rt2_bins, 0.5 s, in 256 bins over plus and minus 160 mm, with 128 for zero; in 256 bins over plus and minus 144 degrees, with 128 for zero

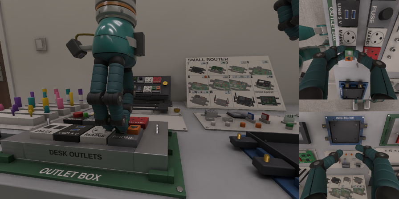R 414 -231 216, 0 0 -100, 0 100 0, 30, tips 0 -24 146, 12 23 147, -12 23 147. L 376 80 68, -3 -1 -100, 100 -7 -3, 18, tips 0 18 145, 12 -17 146, -12 -17 146. Base. Camera 184 10 132, 98 11 -16, 11 -99 0

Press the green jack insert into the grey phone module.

0 128 128 128 128 128 128 193 128 128 128 128 128 128 128 128 128 125 129 139 128 128 128 208 128 130 128 128 127 128 128 127 128 128 128 128
